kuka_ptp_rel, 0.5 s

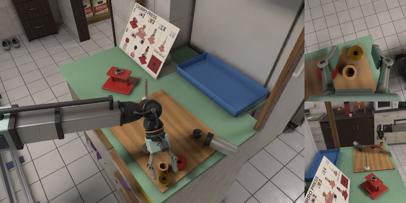R joints 19 83 92 157 -40 -82 -88, 680 -365 92, -16 -62 -77, -97 26 0, 68. Torso joints 664. Base. Camera 415 -660 833, 41 58 -71, 81 -58 0

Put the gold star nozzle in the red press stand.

PTP_REL {A1 0.09, A2 -2.30, A3 2.6, A4 2.0, A5 -0.24, A6 1.82, A7 1.44}
